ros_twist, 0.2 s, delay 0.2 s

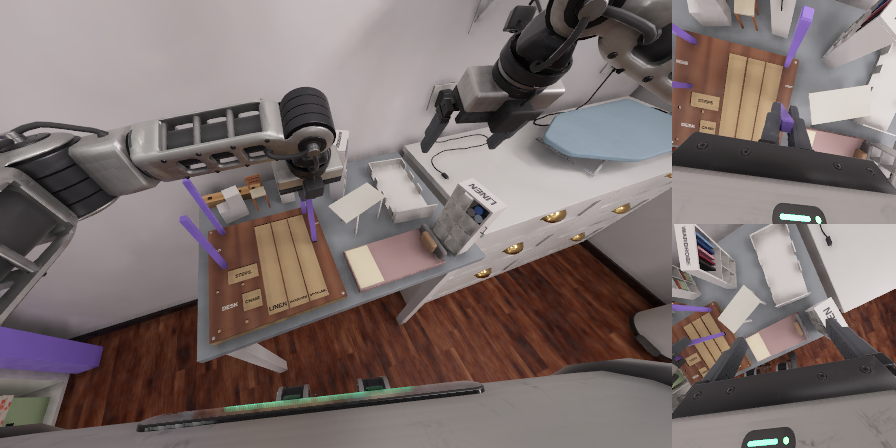R 436 -250 317, 34 0 -94, 0 -100 0, 110. L 454 24 199, 35 9 -93, 25 -97 0, 11. Base. Head -5 53. Camera 114 -7 540, 60 -5 -80, -9 -100 0

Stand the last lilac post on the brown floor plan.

right_twist: {linear: {x: 0.000, y: 0.000, z: 0.000}, angular: {x: 0.00, y: 0.00, z: 0.00}}
right_gripper: {position: 0.110}
left_twist: {linear: {x: 0.000, y: 0.001, z: -0.035}, angular: {x: 0.00, y: 0.00, z: 0.00}}
left_gripper: {position: 0.000}
cmd_vel: {linear: {x: 0.000, y: 0.000}, angular: {z: 0.00}}
head: {pan: 0.00, tilt: 0.00}
